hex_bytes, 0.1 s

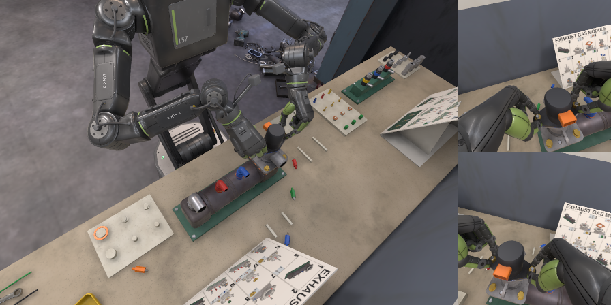R 128 609 397, 38 90 22, 50 0 -87, 1, tips 15 35 124, 16 59 126, 7 44 67, -9 40 59, -21 41 54. L 211 610 457, -33 90 -28, -65 0 76, 2, tips 15 -34 123, 16 -58 125, 7 -44 67, -10 -41 59, -21 -40 53. Base. Camera 821, 5 85 53, 100 -6 0

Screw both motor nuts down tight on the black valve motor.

7FA7F68047AB8018B2FFF8008008008008008008018017E98008008007FF8077EE7FF7F98087A67F18BBFFF8077ED7F980681A7F38007FF7E88017F57EC800800800800800800
